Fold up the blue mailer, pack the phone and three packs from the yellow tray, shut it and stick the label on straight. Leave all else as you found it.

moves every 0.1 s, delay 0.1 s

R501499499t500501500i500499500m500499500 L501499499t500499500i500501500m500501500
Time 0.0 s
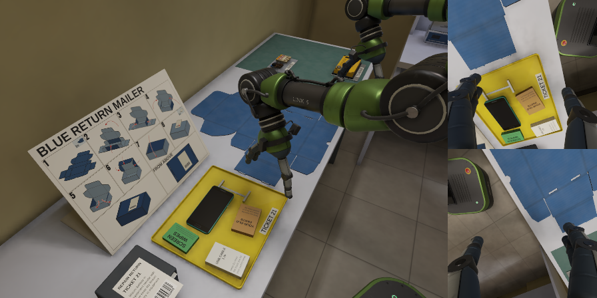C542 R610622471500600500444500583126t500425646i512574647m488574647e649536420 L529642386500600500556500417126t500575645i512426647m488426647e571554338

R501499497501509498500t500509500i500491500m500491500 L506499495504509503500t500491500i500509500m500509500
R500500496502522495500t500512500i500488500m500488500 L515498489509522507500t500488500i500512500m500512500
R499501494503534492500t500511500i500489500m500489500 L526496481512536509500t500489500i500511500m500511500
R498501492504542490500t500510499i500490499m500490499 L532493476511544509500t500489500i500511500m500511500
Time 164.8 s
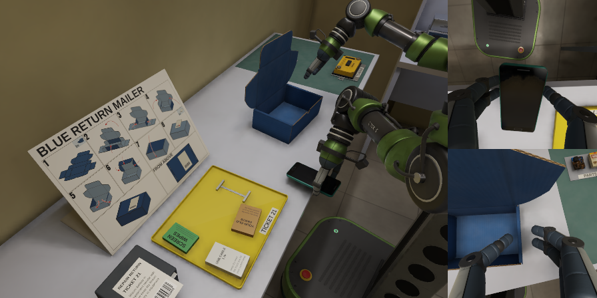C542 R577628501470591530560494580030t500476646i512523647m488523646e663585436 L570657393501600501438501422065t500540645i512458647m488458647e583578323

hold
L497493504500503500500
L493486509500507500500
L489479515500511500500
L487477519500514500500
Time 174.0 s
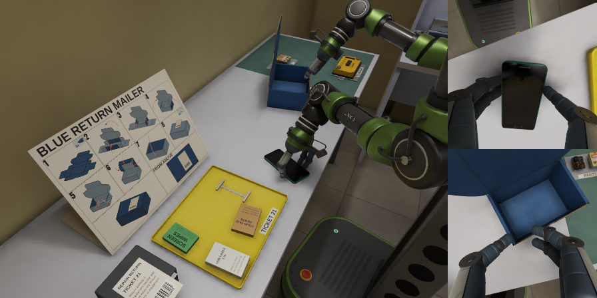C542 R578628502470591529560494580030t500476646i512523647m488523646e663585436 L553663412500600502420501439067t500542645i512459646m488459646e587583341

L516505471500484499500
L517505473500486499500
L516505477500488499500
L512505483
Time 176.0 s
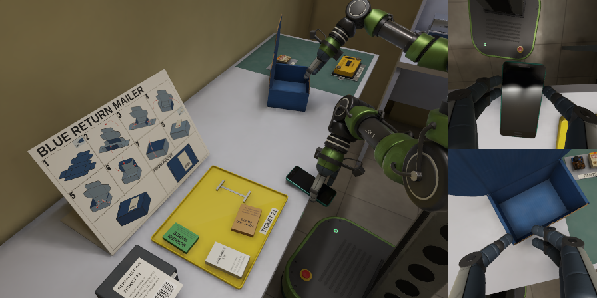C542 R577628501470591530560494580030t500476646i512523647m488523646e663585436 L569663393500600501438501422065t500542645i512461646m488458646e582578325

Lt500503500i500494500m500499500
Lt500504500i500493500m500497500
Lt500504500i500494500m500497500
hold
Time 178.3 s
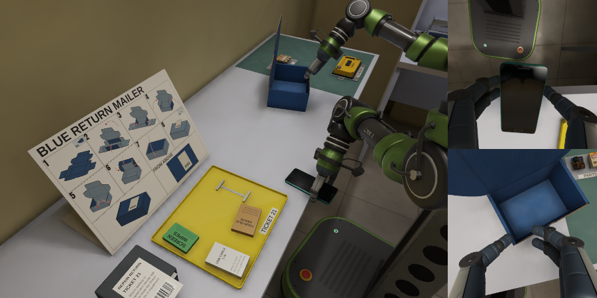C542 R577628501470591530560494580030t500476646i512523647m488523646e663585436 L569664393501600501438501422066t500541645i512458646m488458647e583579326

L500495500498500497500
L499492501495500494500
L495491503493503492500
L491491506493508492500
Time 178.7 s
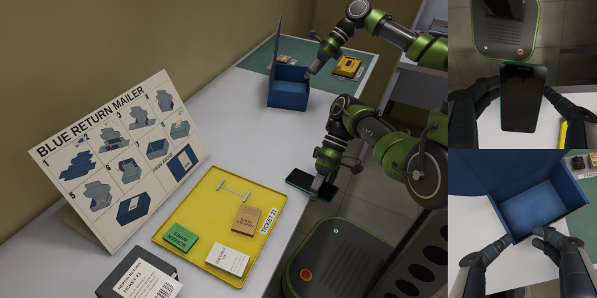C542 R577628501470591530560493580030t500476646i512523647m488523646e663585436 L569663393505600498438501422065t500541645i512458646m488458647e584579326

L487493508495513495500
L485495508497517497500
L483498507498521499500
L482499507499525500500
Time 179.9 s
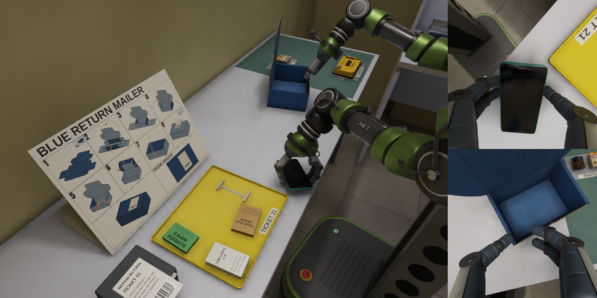C542 R577628501470591530560494580030t500476646i512523647m488523646e663585436 L552661400503599486400502492065t500541645i512458646m488458647e590580331

L477499504500533501500
L478499503501531500500
L480499501501527501500
L482499498501522501500
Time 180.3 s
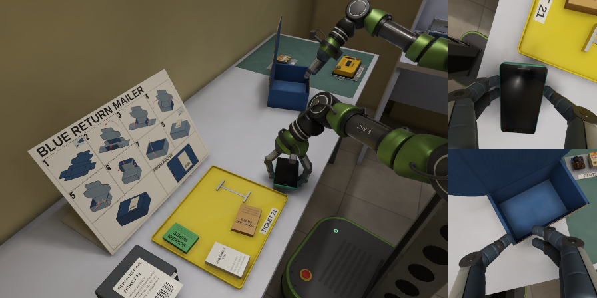C542 R577628501470591530560494580030t500476646i512523647m488523646e663585436 L544661402498599486404502528065t500541645i512458646m488458647e595579330

L483499492500518501500
L484500487501513500500
L488502488503509498500
L493505492506504497500
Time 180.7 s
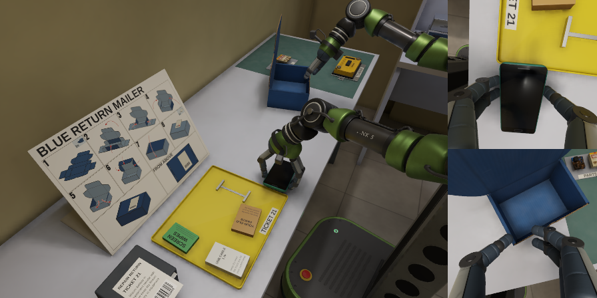C542 R577628501470591530560494580030t500476646i512523647m488523646e663585436 L539661399495599487411502546065t500541645i512458646m488458647e602578330

hold
L500503498504500499500t500485498i500514499m500513499
Lt500495500i500505500m500505500
Lt500501500i500499500m500499500
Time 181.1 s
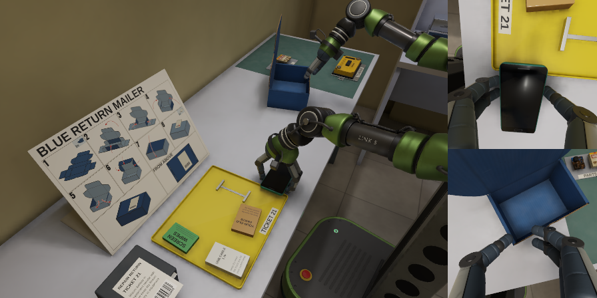C542 R578628501470591530560494580030t500476646i512523647m488523646e663585436 L538662398497600492412501548066t500541645i512458646m488458647e607577332

Lt500502500i500498500m500498500
Lt500503500i500496500m500496500
Lt500503500i500496500m500496500
L500500500t500506500i500495500m500495500
Li500497500m500497500
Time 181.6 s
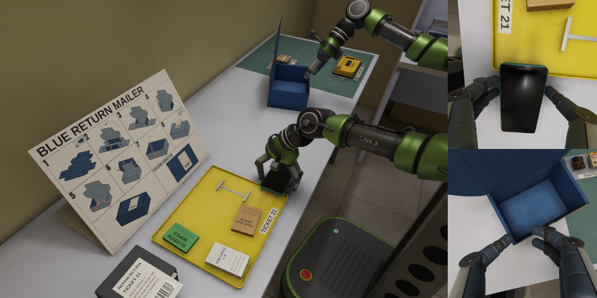C542 R577628501470591530560494580030t500476646i512523647m488523646e663585436 L538662398497600493412501548074t500545645i512454647m488454647e608577332

Lt500503500
hold
L501500501
L504500505
L507500511
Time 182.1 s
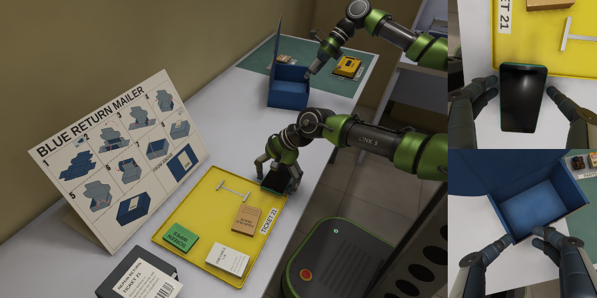C542 R578628501470591530560494580030t500476646i512523647m488523646e663585436 L538662398497600493412501548080t500549645i512452647m488452647e607577332

L509500515
L509500516
L507500512
hold
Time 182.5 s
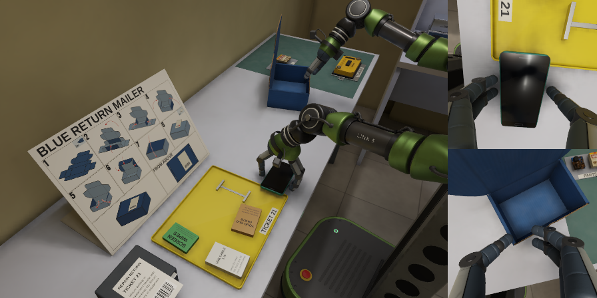C542 R578628501470591530560494580030t500476646i512523647m488523646e663585436 L540662402497600493412501548080t500549645i512452647m488452647e603578331

L502499503
hold
hold
hold
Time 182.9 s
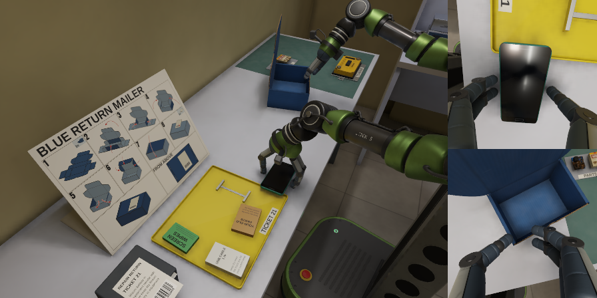C542 R578628501470591530560494580030t500476646i512523647m488523646e663585436 L541662404497600493412501548080t500549645i512452647m488452647e602578331

R504503507503485500500
R508506515507469500500
R511508522513458499500
R512509524518454499500
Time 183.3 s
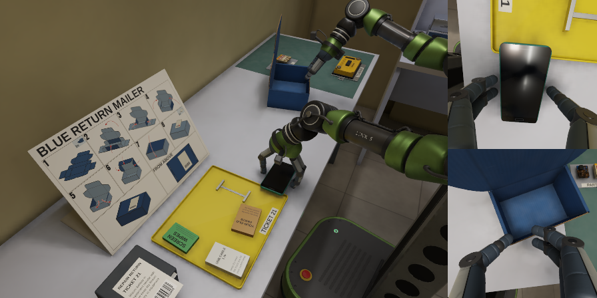C542 R579629504465590528544490589030t500476646i512523647m488523646e661585437 L541662404497600493412501548080t500549645i512452647m488452647e602578331

R512510524523455498500
R512510524526456496500
R512509524528457494500
R512509524529457492500
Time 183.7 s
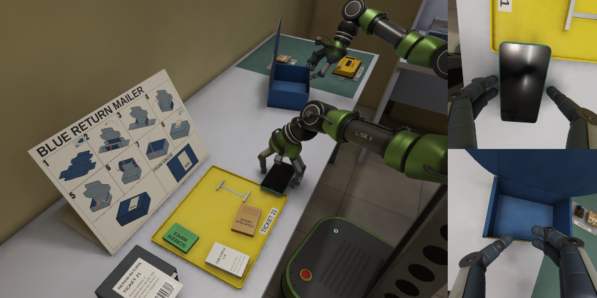C542 R582632512453583529498466594030t500476646i512523647m488523646e657586441 L541662404497600493412501548080t500549645i512452647m488452647e602578331

R513509525528457490500
R512510526525456488500
R511510528518454487500
R509512529511453487500
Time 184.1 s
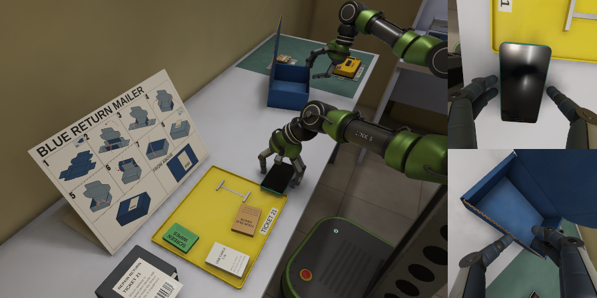C542 R586635520447580530454444569030t500476646i512523647m488523646e655586444 L541662404497600493412501548080t500549645i512452647m488452647e602578331

R507514529501452488500
R504516527493454489500t500501500i500499500
R502521520492466492500m500499500
R501525510
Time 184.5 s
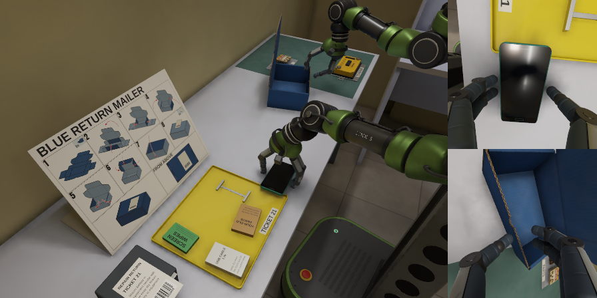C542 R587640529449586504420451534029t500476646i512523647m488523646e648585456 L541662404497600493412501548080t500549645i512452647m488452647e602578331

R501530503
R501529499t500504500i500496500m500496500
R500521499t500505500i500495500m500496500
R500512499500500500500t500505500i500495500m500496500
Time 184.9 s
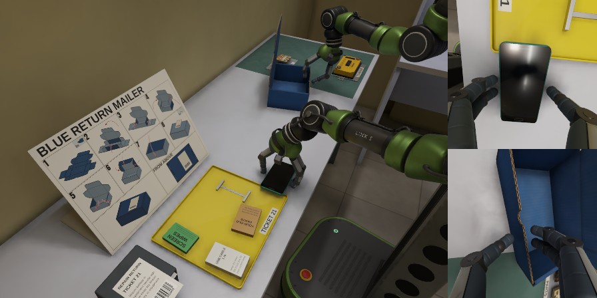C542 R588650531451587495415454527025t500478646i512521647m488520646e643584464 L541662404497600493412501548080t500549645i512452647m488452647e602578331

Rt500505500i500495500m500495500
Rt500505500i500495500
Rt500505500i500495500m500496500
Rt500505500i500495500m500495500
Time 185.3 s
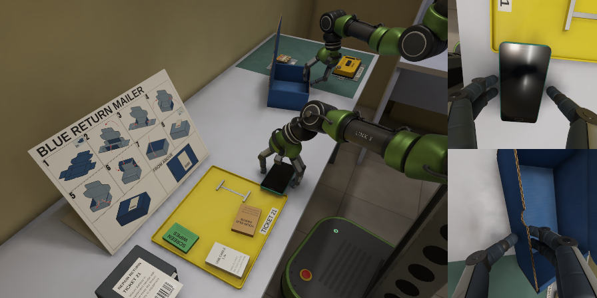C542 R587652531451587495415454527013t500485646i512515647m488515646e643584464 L541662404497600493412501548080t500549645i512452647m488452647e602578331

Rt500505500i500495500
Rt500505500i500495500m500495500
Rt500505500i500495500m500495500
Rt500501500i500494500m500495500
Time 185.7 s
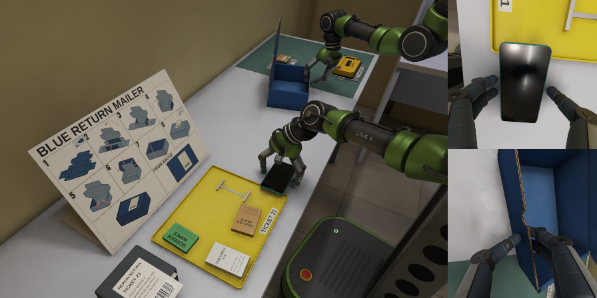C542 R587652530451587495415454527003t500490646i512510647m488511647e643584464 L541662404497600493412501548080t500549645i512452647m488452647e602578331

Ri500499499m500498500
Rt500510495i500492496m500494497
Rt500520490i500486493m500487494
R501499498t500526485i500480490m500482490
R499499491500502500500t500524486
R497499483500503500500t500522487i500480490m500482491
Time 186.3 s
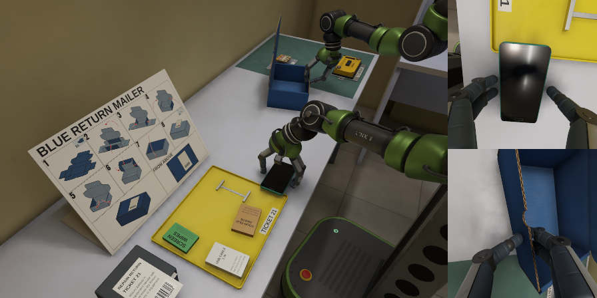C542 R587652530451587495415454527000t500493644i512508647m488508646e643584464 L541662404497600493412501548080t500549645i512452647m488452647e602578331

R495499473500505501500m500482491
R494499467500506501500
R494499461500507501500
R493499458500508500500
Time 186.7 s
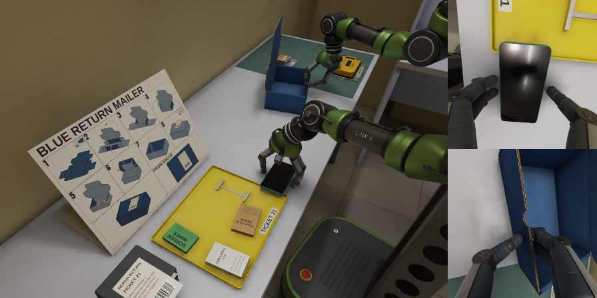C542 R586652523451587498417454531000t500493644i512508647m488508646e645585459 L541662404497600493412501548080t500549645i512452647m488452647e602578331

R491499455500509500500
R490499453500509500500
R490499451500509501500
R490499449500509501500
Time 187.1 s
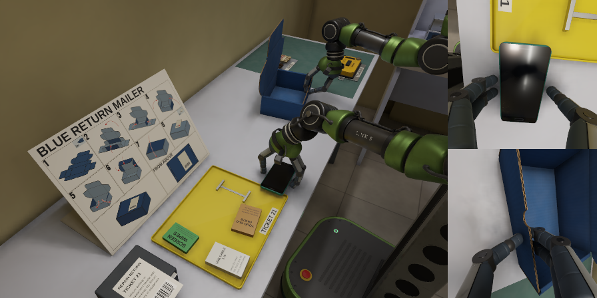C542 R583652509451587503420454539000t500493644i512508647m488508646e651586450 L541662404497600493412501548080t500549645i512452647m488452647e602578331

R490500448500510501500
R490500448500510501500
R490500448500510501500
R490499450500509501500
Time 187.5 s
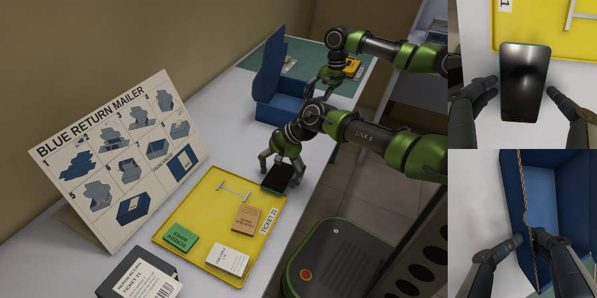C542 R580652493452587508425454547000t500493644i512508647m488508646e658586442 L541662404497600493412501548080t500549645i512452647m488452647e602578331

R490499451499509501500
R490499454499508501500
R490499457499508501500t500521488i500479489m500481490
R491499461500507501500
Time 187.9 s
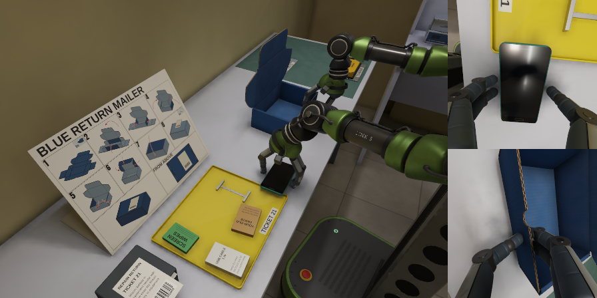C542 R576652478452587513430454555000t500493644i512508647m488508646e665585440 L541662404497600493412501548080t500549645i512452647m488452647e602578331

R492500465500506500500
R493500470500505500500
R495500480
R498499489499502501500t500516492i500484492m500486493
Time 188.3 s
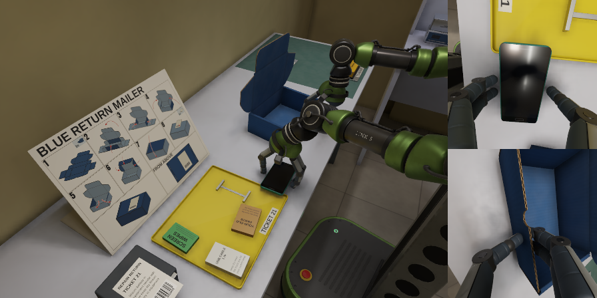C542 R574652467454587517434454559000t500493644i512508647m488508646e669585441 L541662404497600493412501548080t500549645i512452647m488452647e602578331

Rt500506498i500494498m500495498
Rt500499500i500501500m500501500
Rt500498500i500502500m500502500
Rt500497500i500503500m500503500
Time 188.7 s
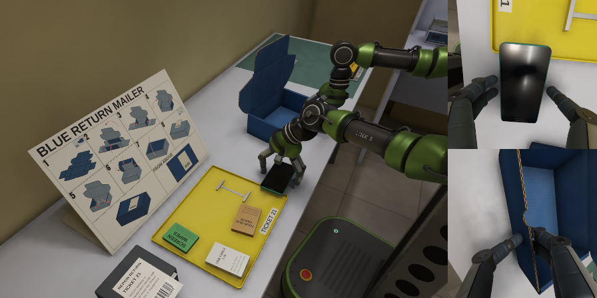C542 R573652465453587516435454561001t500492645i512510647m488510647e670585441 L541662404497600493412501548080t500549645i512452647m488452647e602578331

Rt500496499i500504499m500504499
Rt500486500i500512499m500512500
Rm500510500
Rt500491501i500508500
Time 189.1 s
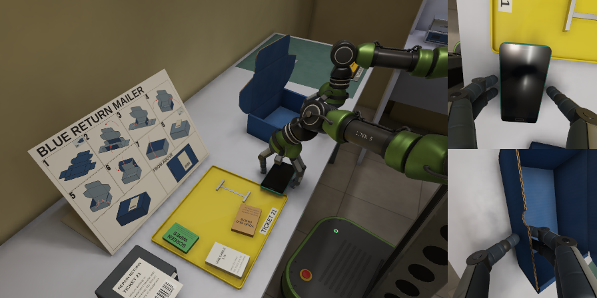C542 R573651465453587516435454561016t500483645i512517646m488517646e670585441 L541662404497600493412501548080t500549645i512452647m488452647e602578331

hold
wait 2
R501487499t500499500i500501500m500502500
R501473500500501500500
R502462503498504500500m500501500
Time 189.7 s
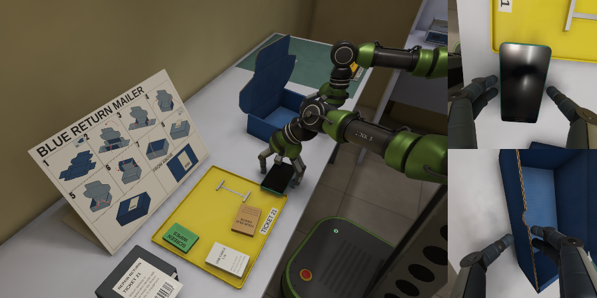C542 R573651465453587516435454560027t500477645i512522646m488522646e670585441 L541662404497600493412501548080t500549645i512452647m488452647e602578331

R505460508495510500500t500499500
R509467520490522501500
R512475532485533502500
R514482541484541503500
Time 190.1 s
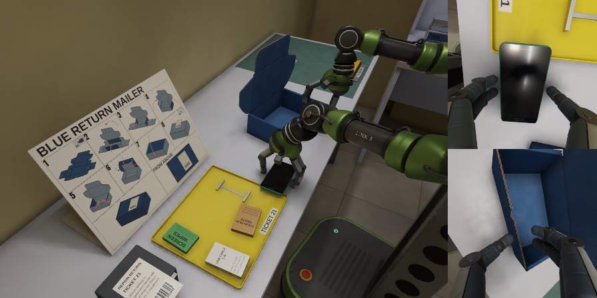C542 R575639467455588517441456568030t500476645i512523646m488523646e670584440 L541662404497600493412501548080t500549645i512452647m488452647e602578331

R514485547484545505500
R514487549486547507500
R515488550488548508500
R515488550488549508500
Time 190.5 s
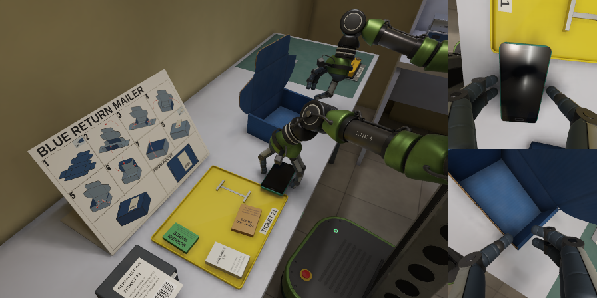C542 R579634481460589521481469593030t500476645i512523646m488523646e668584436 L541662404497600493412501548080t500549645i512452647m488452647e602578331

R515487551488549509500
R515486551487548508500
R514487548486545507500
R511490535489532505500
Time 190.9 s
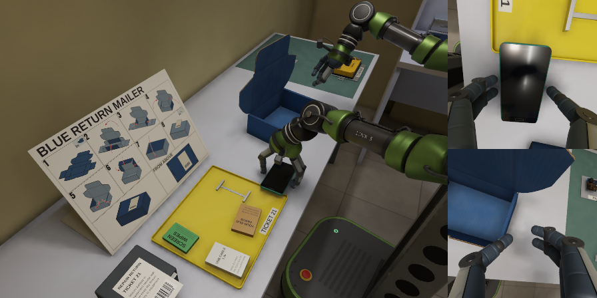C542 R583630498465589529534483592030t500476645i512523646m488523646e665584433 L541662404497600493412501548080t500549645i512452647m488452647e602578331

hold
R503498507498508501500
hold
hold
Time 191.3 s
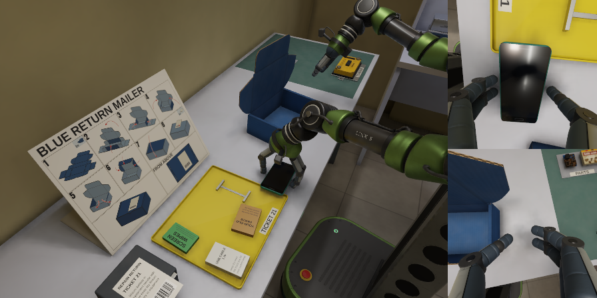C542 R586628507470591529559494580030t500476645i512523646m488523646e662585434 L541662404497600493412501548080t500549645i512452647m488452647e602578331

hold
R500499500
L501500500
L502500501499500500500
Lt500491500i500508500m500508500
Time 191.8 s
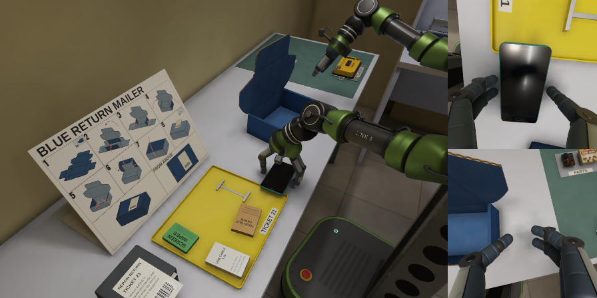C542 R586628507470591530560494580030t500476645i512523646m488523646e662585434 L541662404497600493412501548080t500549645i512452647m488452647e602578331

L502500501t500487500i500512500m500512500
Lt500488500i500512500m500512500
Lt500499500i500501500m500502500
Lt500493500i500504500m500504500
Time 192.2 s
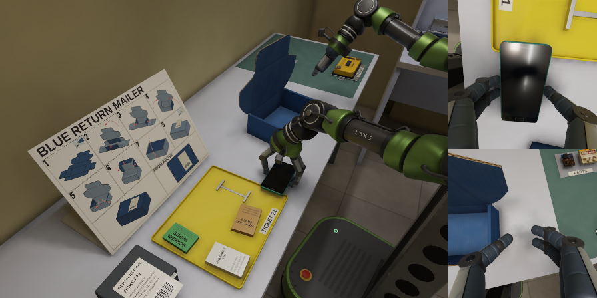C542 R586628507470591530560494580030t500476645i512523646m488523646e662585434 L541662404497600492412501548067t500542645i512458647m488459647e601578331

Lt500486498i500509499m500509499
Lt500481497i500513498m500513498
hold
Lt500482497i500515498m500515498
hold
L500498500502499499500
L500494499505499497500
L500487499507500496500
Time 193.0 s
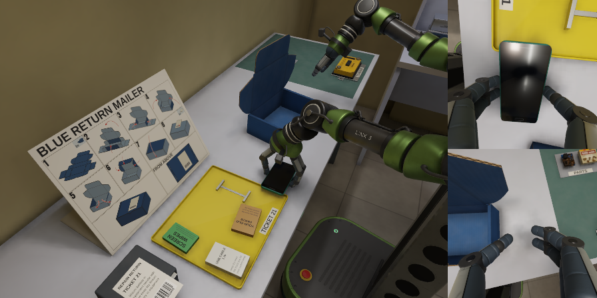C542 R586628507470591530560494580030t500476645i512523646m488523646e662585434 L541662405497600492412502548066t500541645i512458646m488458647e601578331

L500479499506500497500
L500478500504500498500
L500483500502500499500
hold
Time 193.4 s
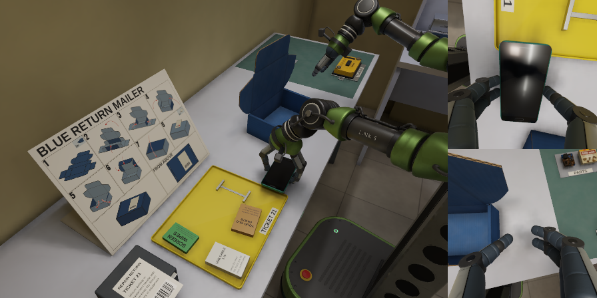C542 R586628507470591530560494580030t500476645i512523646m488523646e662585434 L541658405501600498412502547066t500541645i512458646m488458647e605577330

hold
hold
hold
L501491502500501500500
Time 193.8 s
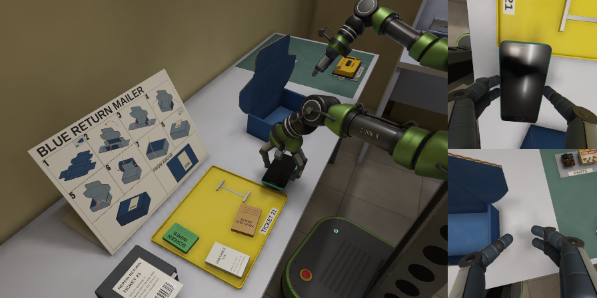C542 R586628507470591530560494580030t500476645i512523646m488523646e662585434 L541655405502600499412502548066t500541645i512458646m488458647e606577330

L502483505
L502475509500502500500
L503472512
L503470517
